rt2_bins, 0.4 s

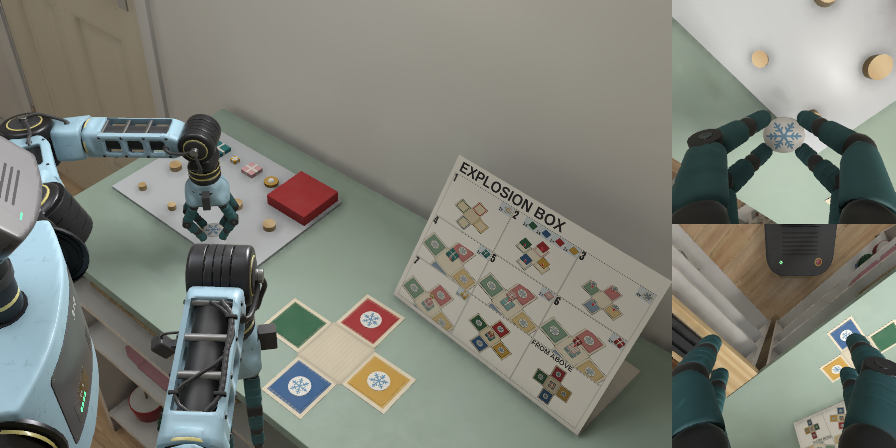R 333 -102 295, 0 0 -100, 0 100 0, 112, tips 19 -66 131, 19 66 131, -19 66 131, -19 -66 131. L 297 451 74, 0 1 -100, 100 -6 0, 23, tips 18 19 131, 19 -20 130, -19 -19 130, -19 19 131. Base. Camera 366 -683 1121, 11 72 -68, 99 -15 0

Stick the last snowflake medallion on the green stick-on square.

0 128 128 128 128 128 128 0 128 128 128 128 128 128 128 128 128 128 128 128 169 68 127 127 128 183 210 128 128 128 128 128 128 128 128 128 128 128 128 128 128 128
